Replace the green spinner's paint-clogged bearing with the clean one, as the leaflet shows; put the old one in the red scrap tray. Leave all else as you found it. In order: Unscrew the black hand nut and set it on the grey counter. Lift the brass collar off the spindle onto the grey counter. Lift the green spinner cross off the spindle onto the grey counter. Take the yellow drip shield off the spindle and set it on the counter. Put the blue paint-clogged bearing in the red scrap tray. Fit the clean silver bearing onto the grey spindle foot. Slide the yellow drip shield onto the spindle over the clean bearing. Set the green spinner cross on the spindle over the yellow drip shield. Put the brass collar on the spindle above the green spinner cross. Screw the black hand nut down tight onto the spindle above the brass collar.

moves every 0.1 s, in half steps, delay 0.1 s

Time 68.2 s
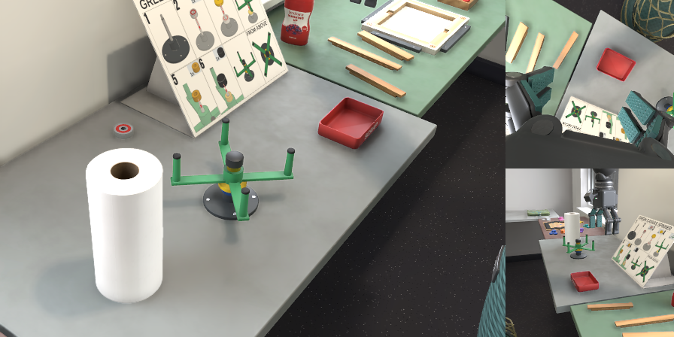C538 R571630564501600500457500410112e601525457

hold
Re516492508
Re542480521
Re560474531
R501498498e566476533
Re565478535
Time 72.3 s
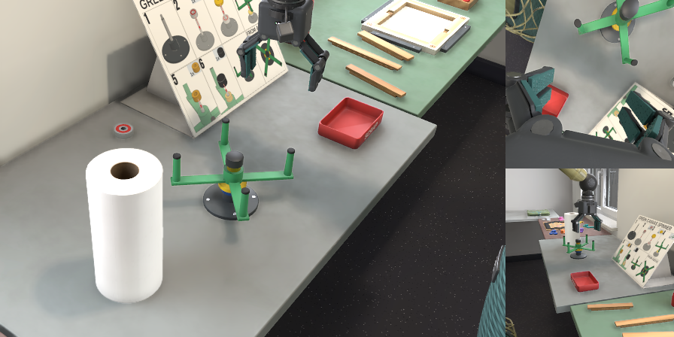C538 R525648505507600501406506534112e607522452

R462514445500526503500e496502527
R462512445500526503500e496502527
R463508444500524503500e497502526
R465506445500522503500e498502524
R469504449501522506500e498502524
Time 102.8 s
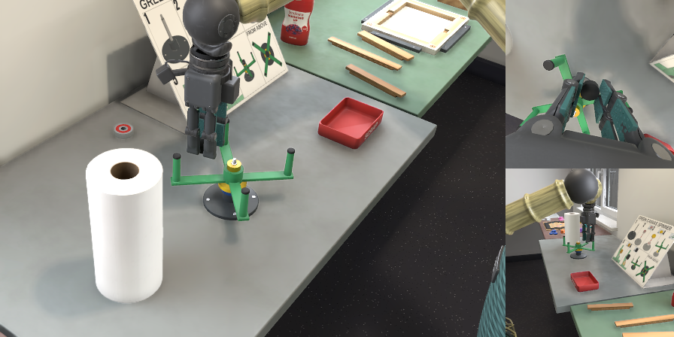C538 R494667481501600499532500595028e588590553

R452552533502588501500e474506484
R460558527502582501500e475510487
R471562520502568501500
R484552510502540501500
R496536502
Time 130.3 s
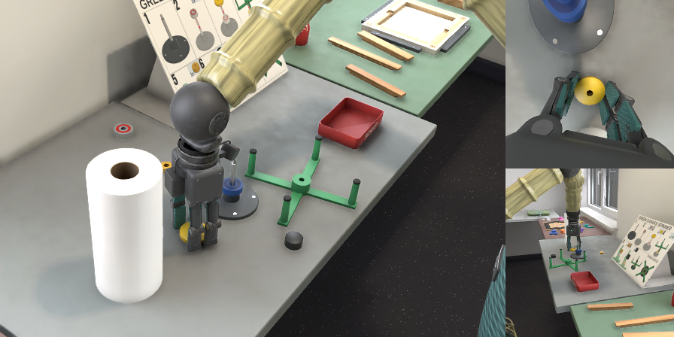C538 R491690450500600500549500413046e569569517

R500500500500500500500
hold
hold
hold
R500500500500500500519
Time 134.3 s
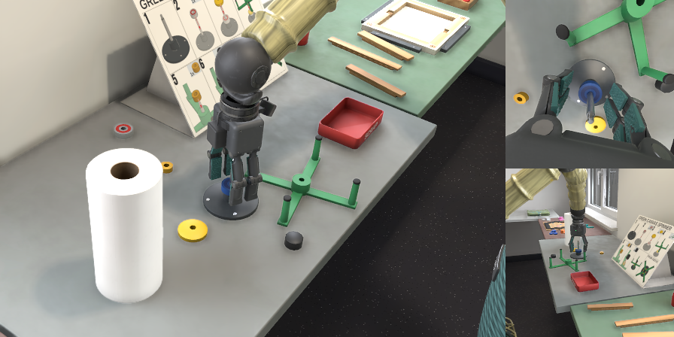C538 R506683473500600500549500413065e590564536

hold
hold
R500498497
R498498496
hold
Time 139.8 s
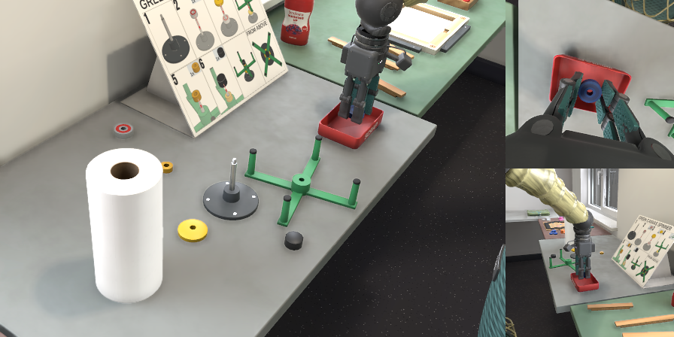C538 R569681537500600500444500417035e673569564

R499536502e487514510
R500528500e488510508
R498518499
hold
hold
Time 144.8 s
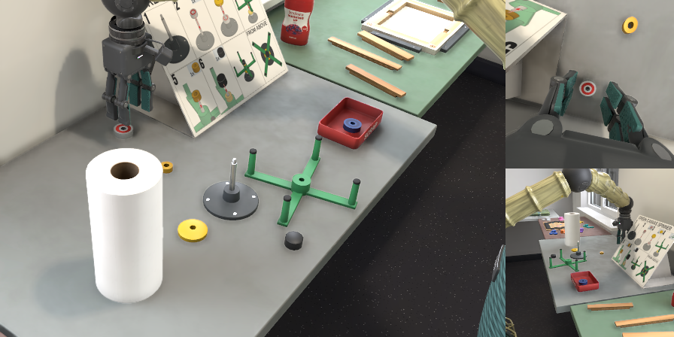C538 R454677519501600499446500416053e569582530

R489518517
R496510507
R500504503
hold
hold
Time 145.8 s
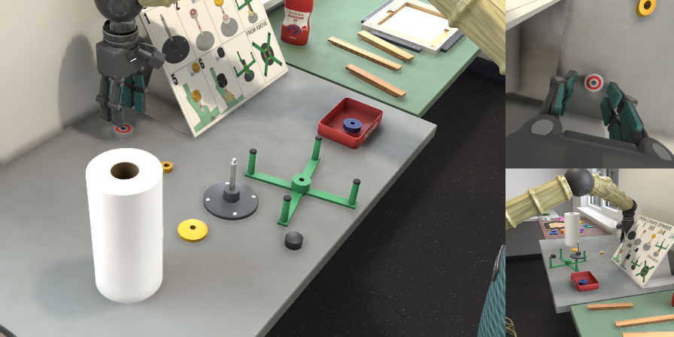C538 R452681522500600500446500416053e566586530

R500538484
R500542487
R501532496
R501518498
R500508500
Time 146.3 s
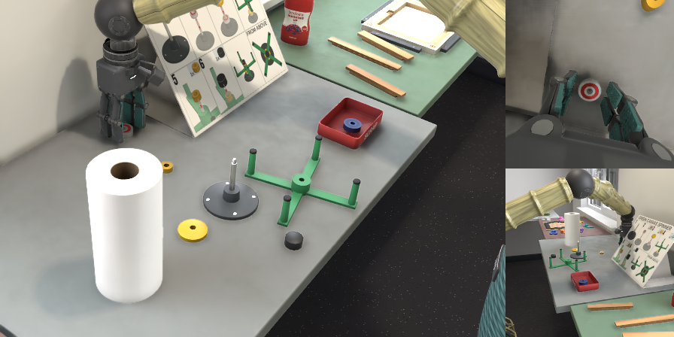C538 R452689519500600500446500416053e564589529

hold
hold
hold
R500498500500500500468
hold
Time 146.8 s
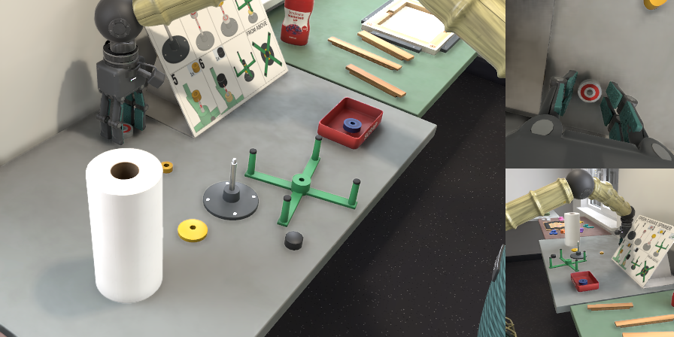C538 R452690520500600500446500416052e564589529

hold
hold
R500492500
R501480498e505496504
R513462487500492500500e515482507
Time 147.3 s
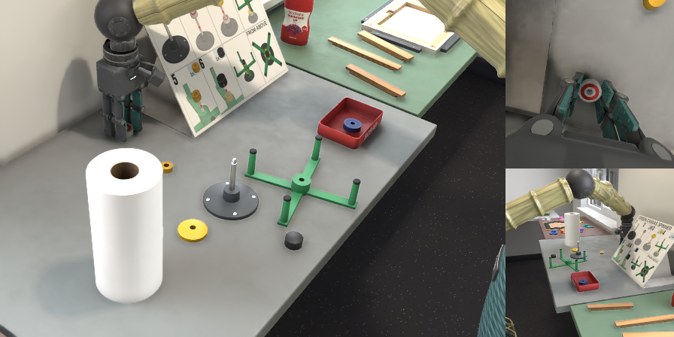C538 R452689520500600500446500416033e564589529

R533448470500480500500e531460510
R553444451500470500500e545446511
R569452438500462500500e553446515
R577462431498456499500e554452519
R581464430500452497500e553458520
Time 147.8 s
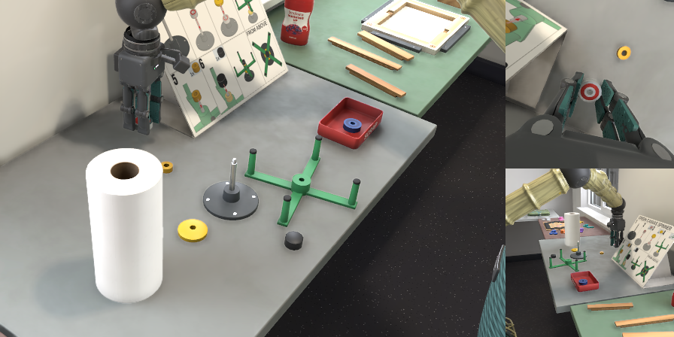C538 R465677508499600500469500405033e574578532

R581464430500450497500
R580464428498450499500
R580464428498450499500e547470515
R581464430500450497500e544476516
R581464430500452497500e542476511
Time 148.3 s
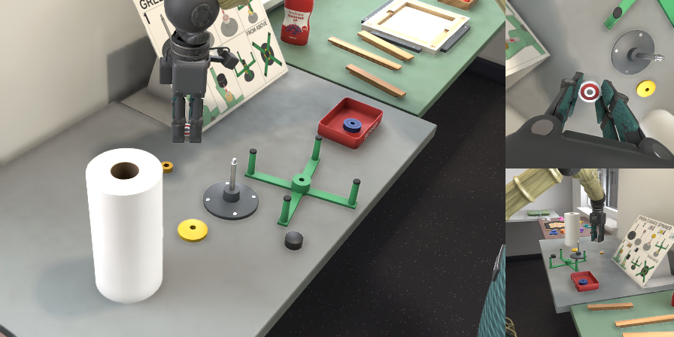C538 R487667490499600501515501401033e588567537

R580464428498456499500e539476509
R570476436498462499500e531484507
R556496450498470499500e517492504
R535514467498482499500e505502504
R516520484e495506503
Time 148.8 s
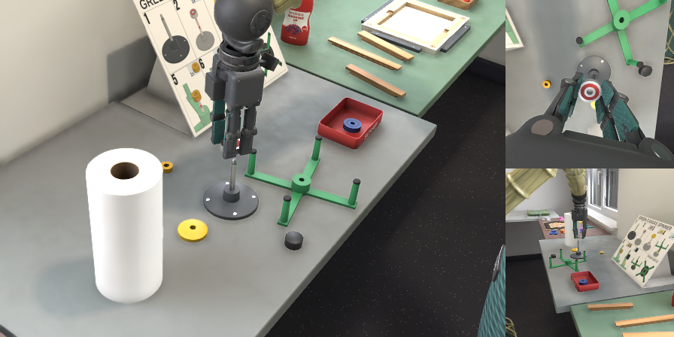C538 R505662474499600500547500412033e598561539

R504516495
hold
R500502500
hold
hold
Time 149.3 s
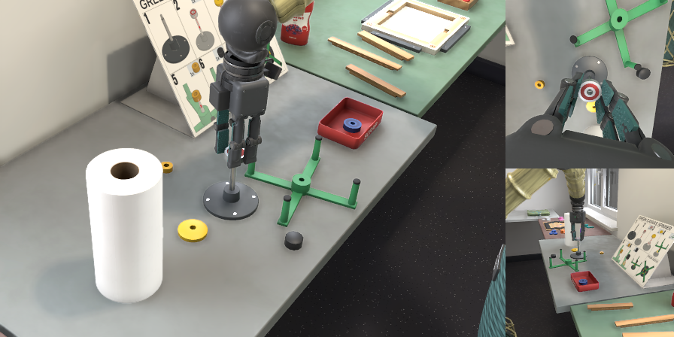C538 R506664473500600500548500412033e597562540

hold
R498500499
R498504499
R500510500
R500510500
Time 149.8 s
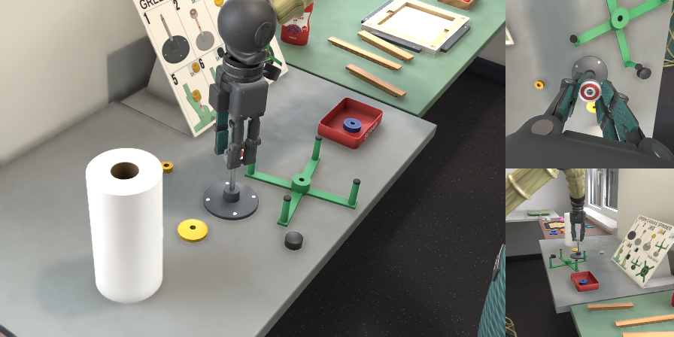C538 R506665473500600500548500412033e597562540

R500510500
R500512500
R500514500
R500516500
R500516500
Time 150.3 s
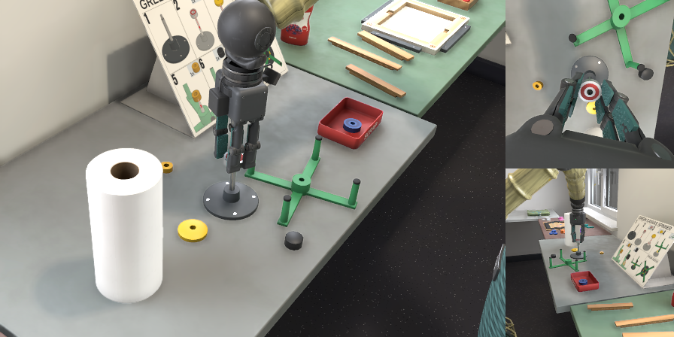C538 R506667473500600500548500412033e596563540

R500516500
R500514500
hold
hold
hold
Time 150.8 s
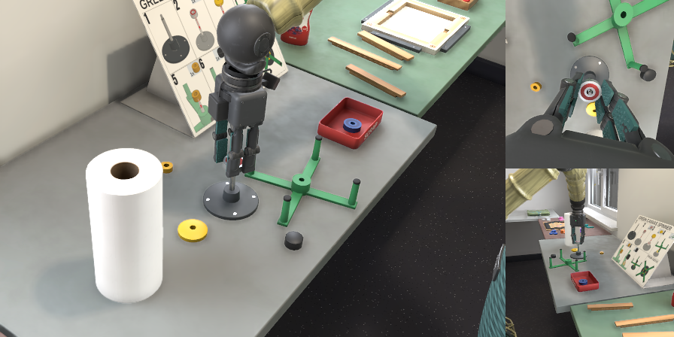C538 R506669473500600500548500412033e595563539

R500524500
R500542500e483520504
R499552502e481524505
R500554503e480522502
R502544501e483516499
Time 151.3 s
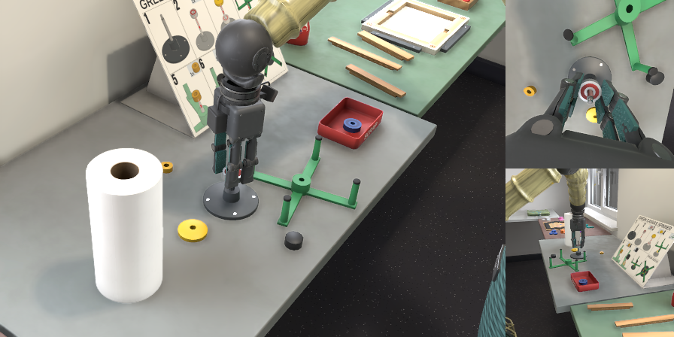C538 R506675473500600500548500412033e592566540

R500536500e484512497
R500530500e487512500
R500526500
R499520502
hold
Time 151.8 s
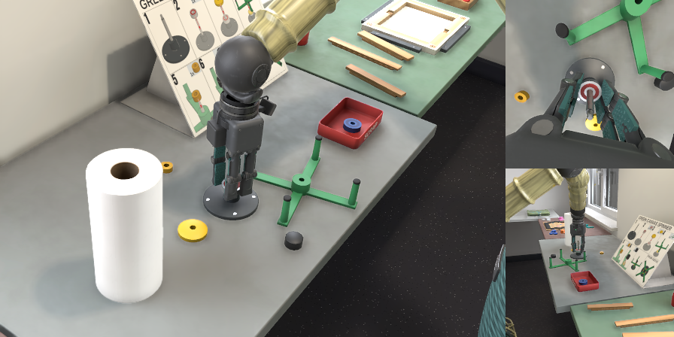C538 R506682473500600500548500413033e590569540

hold
hold
hold
R502512501
R502506501
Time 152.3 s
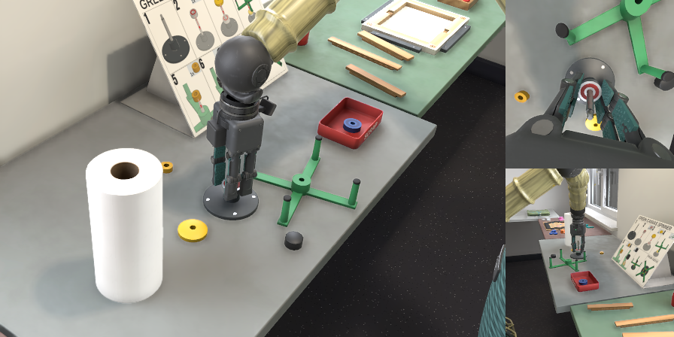C538 R506682473500600500548500412033e590569540

R500504500
hold
hold
R500500500
hold
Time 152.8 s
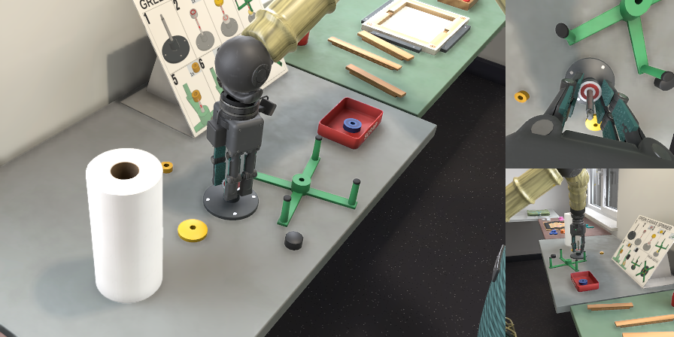C538 R506682473500600500548500413033e590568540

hold
hold
R500500500500500500532
hold
hold
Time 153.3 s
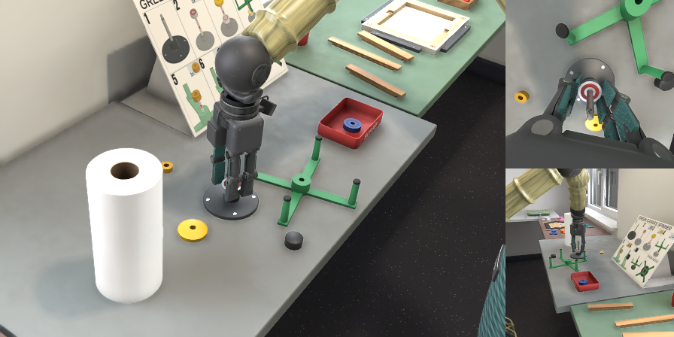C538 R506682473500600500548500413047e590568540

hold
R500496500
R500484500
R500466500
R500444500e521482499
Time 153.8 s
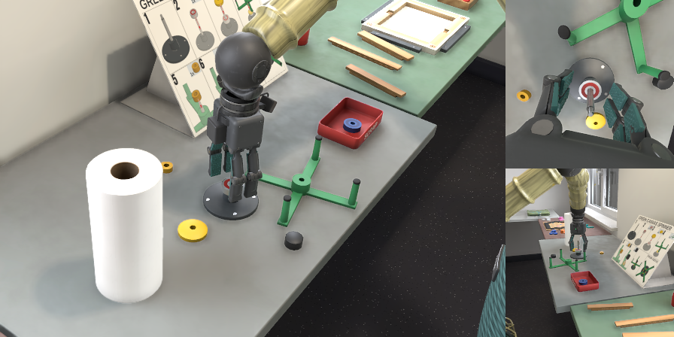C538 R506680473500600500548500412065e591568540

R501430498e526478500
R501426498e527476499
R495438493e515480491
R481468476e487490479
R466504456e455500466
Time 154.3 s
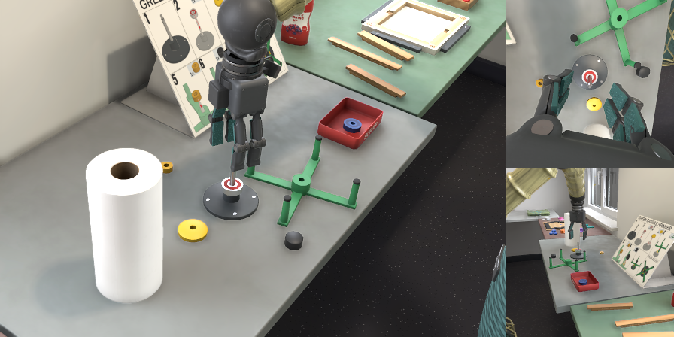C538 R505662472499600500548500412065e597562539

R454536439501498498500e430512453
R448554431e418522446
R449564430e419528447
R457560442e433526455
R472550464e455522473
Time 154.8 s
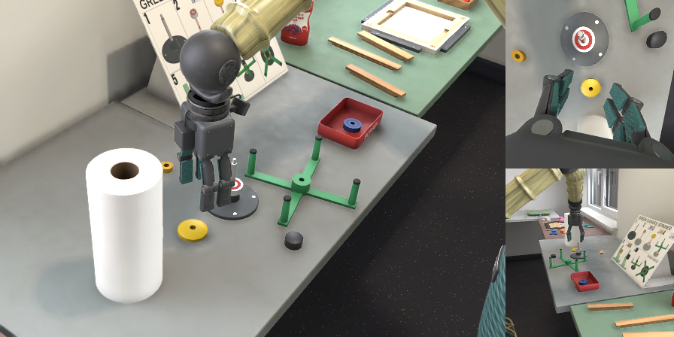C538 R493674455501600500549500413065e579566526

R487536484
R497520495
R500510497
hold
hold
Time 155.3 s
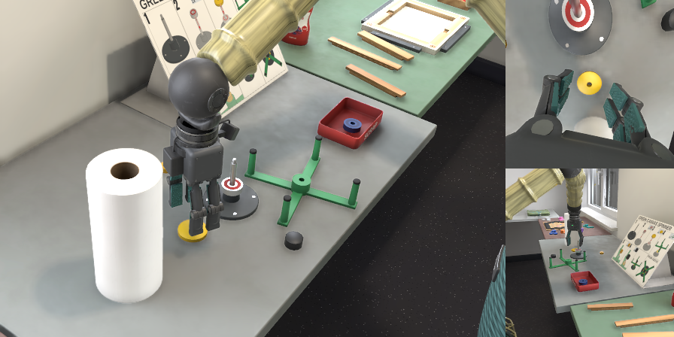C538 R491681452500600500549500413065e572569522

hold
hold
hold
R499520502
R499540502
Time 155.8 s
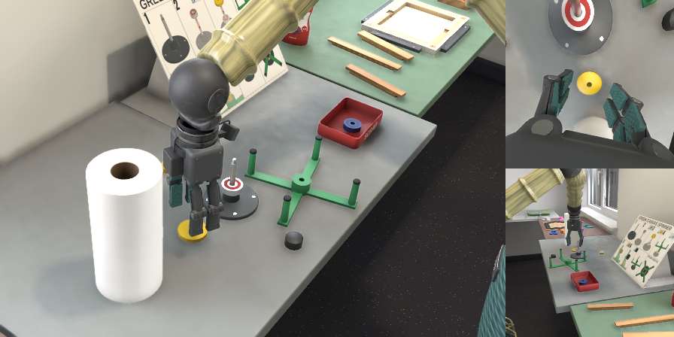C538 R491682452500600500549500413065e572569522

R500544500e486520501
R500530500e490516502
R500514500
hold
hold
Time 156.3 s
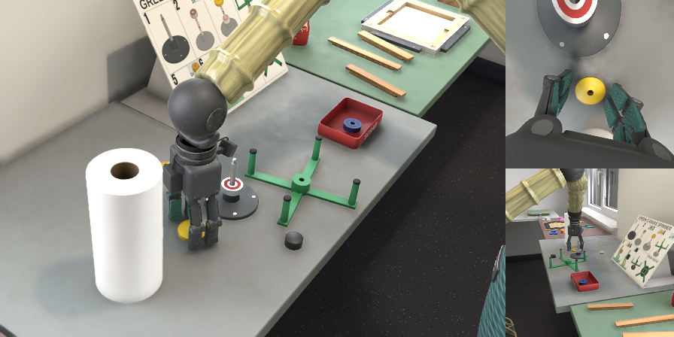C538 R491690452500600500549500413065e569573522

hold
hold
R501500498500500500479
hold
R500500500
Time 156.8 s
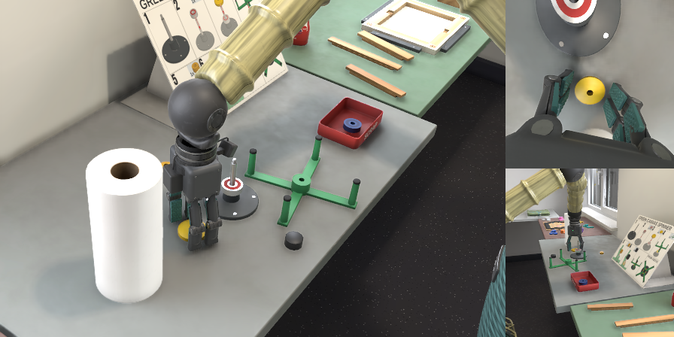C538 R491690452500600500549500413057e569573522

hold
R500494500500500500494
R500480500
R503454503
R508426509e534470512
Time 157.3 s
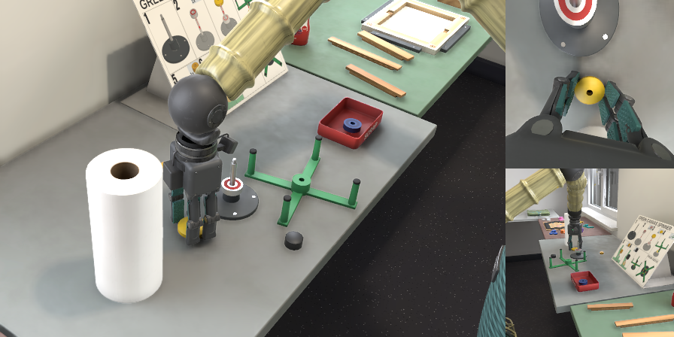C538 R491687452500600500549500413047e570572522

R519412524e549466525
R533414542e565466538
R545424558e574470548
R555440568e582478554
R553464567e573488550
